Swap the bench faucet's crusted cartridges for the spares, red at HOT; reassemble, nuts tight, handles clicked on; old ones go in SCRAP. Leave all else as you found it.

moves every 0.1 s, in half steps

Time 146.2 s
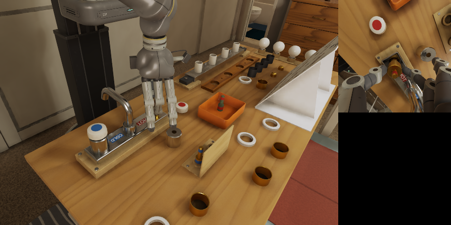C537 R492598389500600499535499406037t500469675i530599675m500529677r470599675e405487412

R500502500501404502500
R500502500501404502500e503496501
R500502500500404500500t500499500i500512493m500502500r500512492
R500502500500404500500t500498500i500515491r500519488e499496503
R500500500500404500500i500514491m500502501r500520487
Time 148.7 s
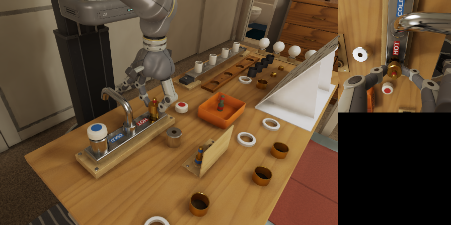C537 R491598389500600500425500566030t500472675i530616664m500525678r470616664e407484413

R501500502500580500500t500511496i500492506m500481493r500492506e498500501
R501500502500594500500i500492505r500492505
R500500500500596500500t500513496i500492505m500478492r500492505e498500501
R502500499498596501500t500517494i500492505m500474489r500492505
R502500499498596501500t500520493i500492505m500470487r500492505e498498501
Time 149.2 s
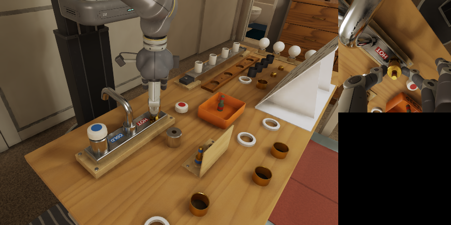C537 R491598389499600500506500600031t500471675i530604672m500525678r470604672e407484413

R502500499499596498500t500522492i500493504m500466485r500494503
R501500497499596498500i500496502r500497501e494502501
R499500498500596500500m500467485r500499500
R501500497500596500500t500521492i500498500m500467486r500497501e498498501
R501500497500596500500
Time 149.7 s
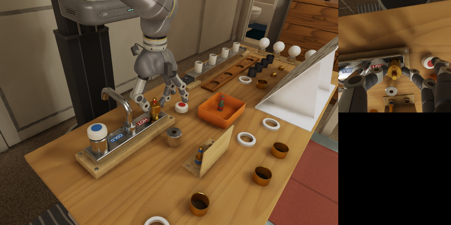C537 R492598389500600500584500555030t500472675i530597675m500525678r470597675e406485412

R499500498500596500500t500520492i500497501m500468486r500496501e496500500
R499500498500596500500
R499500498499596498500e495498503
R499500498498596501500e494502501
R499500498500596500500
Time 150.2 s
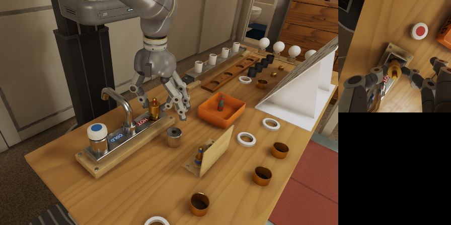C537 R492598389500600500597500474030t500472675i530595676m500525678r470594676e406486412

R499500498500596500500e496498502
R497498499500596500500t500521492i500499500m500467485
R497498499500596500500e496502500
R497500499500596500500
R497498499500596500500e496502500
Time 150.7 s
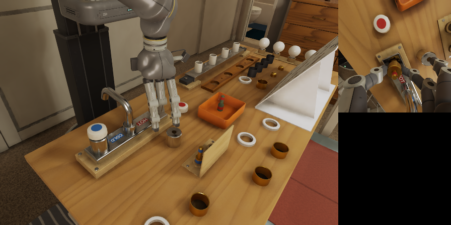C537 R492598389500600500528500404030t500472675i530594676m500525678r470594676e405487412

R498498501500590500500t500516495m500474490
R498500501500554500500t500506498m500491497
R498500501500516500500t500499500m500501500
Rt500498500m500502500
R498502501500492500500t500497500m500502500
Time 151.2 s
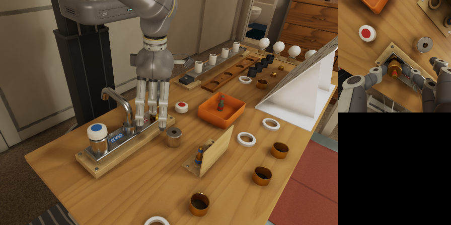C537 R492598389500600500495500400035t500469676i530594676m500528678r470594676e405487412

R498502501500458500500t500496500m500503500e498500501
R500502500500422500500i500504498m500504500r500504498
R500502500500406500500t500498500i500511495r500511495e503498501
R500502500501404502500i500516491r500519490
R500502500501404502500i500516490r500517490e503496501
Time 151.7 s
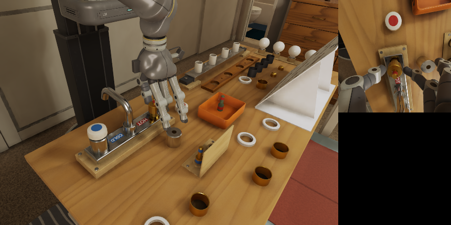C537 R491598389500600500567500426042t500466676i530607670m500532678r470609669e405487412

R500502500500404500500i500515490r500515490
R500502500500404500500t500499500i500511493r500512491
R500502500500404500500i500508495r500509493e503496501
R501502502500406500500i500506495
R500502500500406500500e501496502
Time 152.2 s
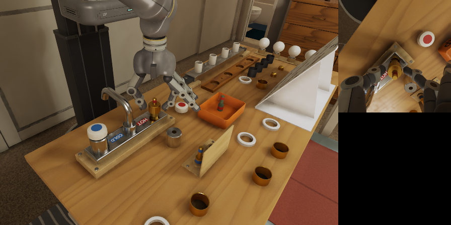C537 R491598389500600500600500509043t500465676i530622660m500532678r470624658e406486412

R500500500500404500500i500502498r500501499
R500502500500404500500e501496502
R500502500500406500500i500503497
R500502500500406500500i500505496e503496501
R500502500498404501500
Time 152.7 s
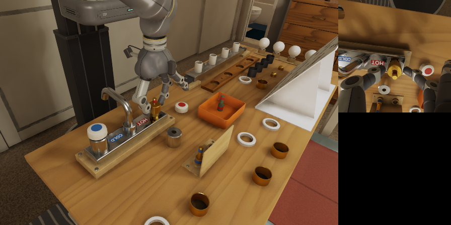C537 R492598389500600500552500586043t500465676i530621660m500532678r470624657e406485412

R500502500498404501500e500498500
R500502500500404500500
R500502500500406500500e501498502
R500502500500406500500
R500502500500404500500t500505500i500501499m500495500e503498501
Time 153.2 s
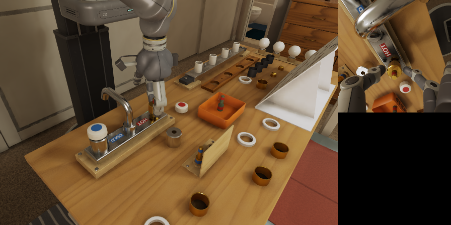C537 R491598389500600500471500596043t500465676i530623658m500532678r470624657e407484413

R500502500500404500500
R500502500500412500500m500495500e503496501
R502502499498446501500t500504500i500502498m500495500
Rt500506498i500502498m500490497
R500502500t500519493i500499501m500469487r500495504
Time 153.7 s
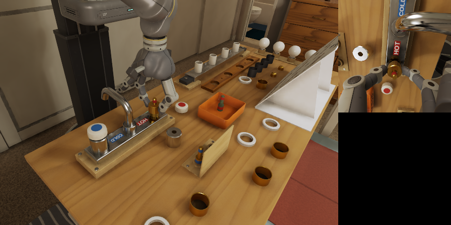C537 R491598389500600500421500561032t500471675i530622660m500526678r470624657e407484413

Rt500531487i500495504m500453475r500493506
R500500500500508500500t500529487i500492506m500456476r500492506
R500500500500542500500t500529488i500491507m500457478r500492506e496502500
R500500500500578500500t500527489i500492506m500460480r500492506
R500500500500594500500t500526490i500492505m500461481r500492505e496502500
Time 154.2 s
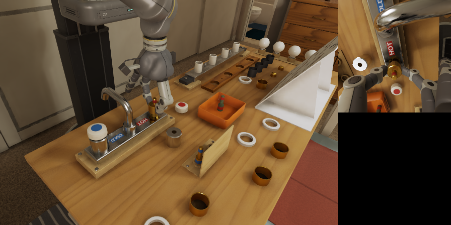C537 R491598389500600500452500588029t500472675i530611668m500525677r470612667e407484413

R500500500500596500500t500525491m500461482r500492505
R500500500499596498500i500495503m500462482r500492505
R500500500499596498500t500524491i500493504r500492505e496498502
R500500500500596500500t500523491m500464483r500492505
R500500500500596500500m500465484r500493503e498500501
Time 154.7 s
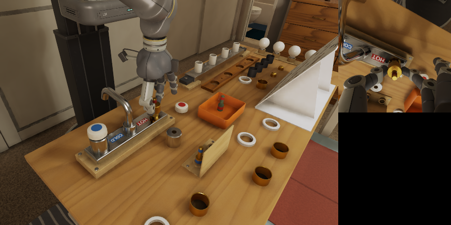C537 R491598389500600500542500591029t500472675i530601674m500525677r470600674e407484412

R500500500500596500500t500522492i500497501r500496502
R500500500500596500500i500497501m500466485r500497501e496502500
R499500498500596500500i500497501r500497501
R499500498500596500500i500496501e496498502
R500500500498596501500e496502500
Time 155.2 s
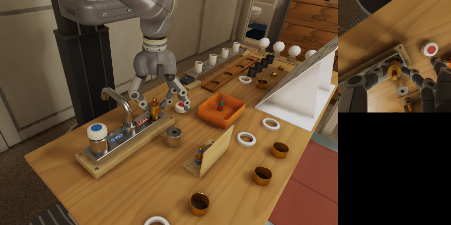C537 R492598389500600500598500520029t500472675i530595676m500525678r470594676e406485412

R500500500500596500500
R499500498500596500500t500521492m500467485
R499500498500594500500e498498501
R500500500500594500500
R497498499500596500500e496504500
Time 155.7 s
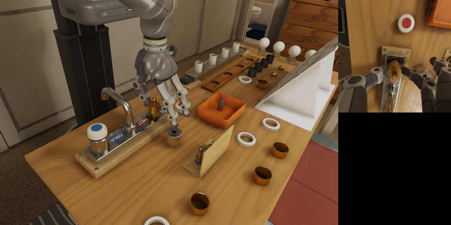C537 R492598389500600500575500434029t500472675i530594676m500525678r470594676e406486412

R498498501500596500500
R498498501500596500500e496500502
R498500501500596500500
R498500501500590500500t500516495m500474490e496502500
R498500501500554500500t500505499m500491498
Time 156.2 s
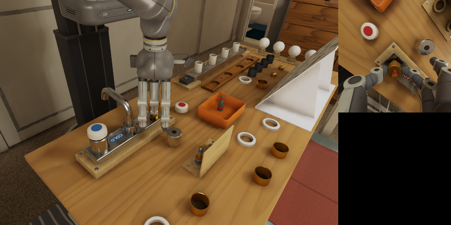C537 R492598389500600500497500400030t500472675i530594676m500525678r470594676e405487412

Rt500499500m500501500
Rt500498500m500502500
R500502500500492500500t500497499m500503499
R500502500500458500500t500496500m500503500
R500502500500422500500i500502499m500504500r500502499e503496501
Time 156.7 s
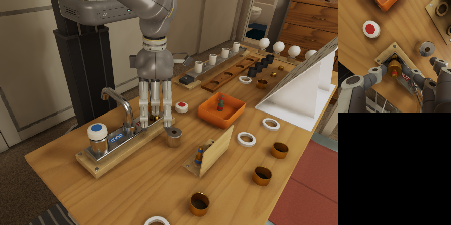C537 R491598389500600500517500401038t500468675i530594676m500529678r470594676e405487412

R501502502501406502500t500498500i500507497r500507497
R500502500501404502500i500515492r500518490e503496501
R500502500500404500500t500499500i500517491r500520488
R500502500500404500500i500516490m500501500r500518488e499494503
R500502500500404500500i500513491r500512491
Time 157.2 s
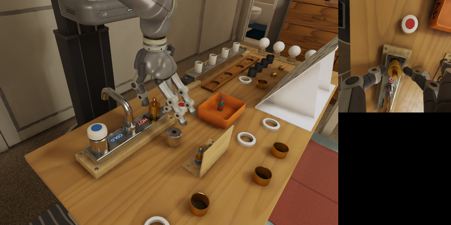C537 R491598389500600500590500455042t500466675i530615665m500532678r470617663e406486412

R500502500500404500500i500511491r500509493e501496502
R500502500500406500500
R500502500500406500500i500505496r500504497e501496502
R500502500500404500500
R500502500500404500500e503496501
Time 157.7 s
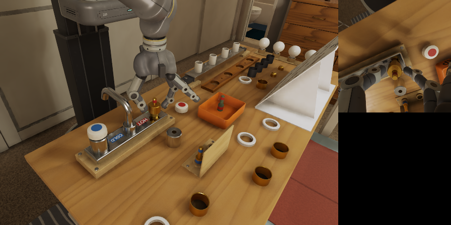C537 R491598389500600500589500545043t500466675i530625656m500532678r470625657e406485412

R500502500498404501500
R500502500498404501500e503498501
R500502500501406502500
R500502500501406502500e500498500
R500502500500404500500
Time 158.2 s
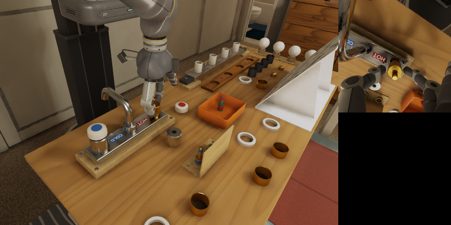C537 R492598389500600500517500599043t500466675i530625657m500532678r470625657e407485412

R500502500500404500500e501496502
R500502500500406500500
R501502502500406500500t500504501m500495500e500500500
R500502500500404500500
R500502500500410500500t500504500m500495500
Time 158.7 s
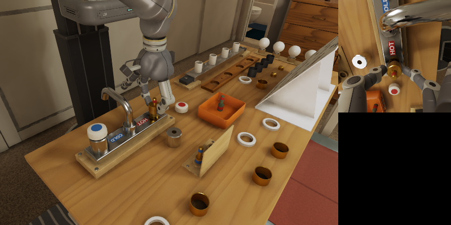C537 R491598389500600500431500573036t500469676i530625657m500529678r470625657e407484413

R502502499500446500500t500505500m500495500e500500500
Rt500505499i500499501m500494499r500499501
Rt500516495i500496503m500476491r500497503
Rt500526489i500493506m500459480r500493506
R500502500500506500500t500526489i500493506r500491508
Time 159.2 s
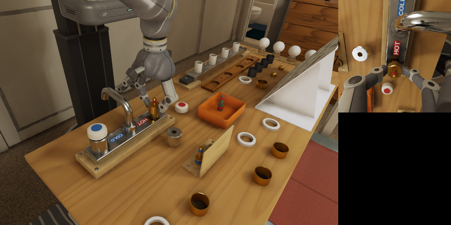C537 R492598389500600500421500562030t500472675i530620661m500526677r470620661e407485412

R500500500500540500500t500525490i500492506m500462482r500492506
R500500500500578500500t500523491i500492506m500464484r500492506e499496503
R500500500500594500500i500492506m500465484r500494504
R500500500500596500500i500492505m500465485r500498501e496498502
R500500500498596501500t500522492i500493504
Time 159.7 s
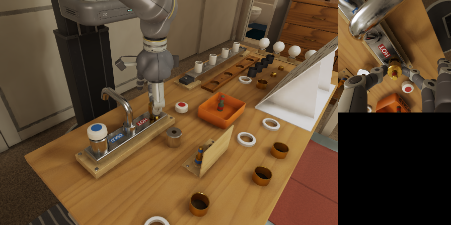C537 R492598389500600500487500599030t500473675i530607670m500526677r470605672e407485412

R500500500498596501500e496500500
R500500500500596500500i500495503m500466485r500504497
R500500500499596498500i500494503e494500501
R500500500500596500500
R500500500500596500500t500521492i500496502m500466486e496498502
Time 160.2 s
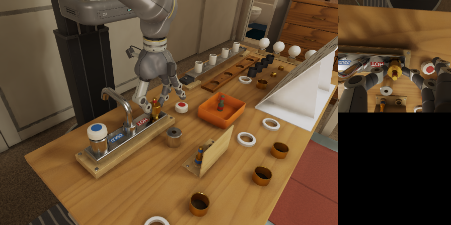C537 R491599389500600500572500569030t500473675i530599674m500526677r470602674e407485412

R500500500500596500500i500496502m500467486
R500500500500596500500e496498502
R500500500500596500500
R500498500500596500500e496502500
R500498500500596500500
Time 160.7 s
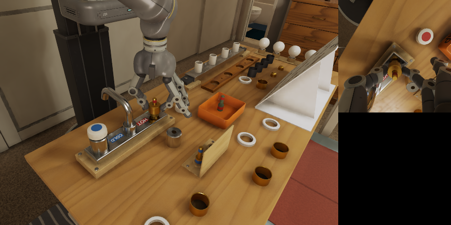C537 R492599389500600500599500483030t500472675i530596676m500526678r470602674e406486412

R500500500500596500500e496498502
R500500500498596501500e496498502
R500498500500596500500
R500498500500596500500e496502500
R500498500500596500500
